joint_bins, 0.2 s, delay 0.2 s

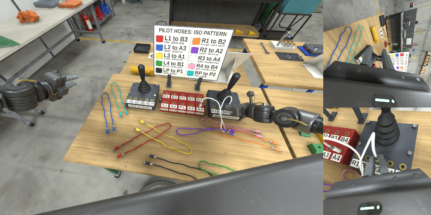R joints 8 76 -41 106 -10 -22 -101, 505 -499 84, 73 8 -68, 12 -99 0, 13. L joints 89 65 -102 116 -15 -28 -19, 635 301 305, 83 -35 -44, 20 -56 81, 27. Torso joints 804. Base. Head -10 53. Camera 123 -13 692, 59 -11 -80, -18 -98 0

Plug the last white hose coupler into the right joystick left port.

129 125 127 124 126 129 127 1 128 127 128 128 128 128 128 63 128 128 128 128 128 128
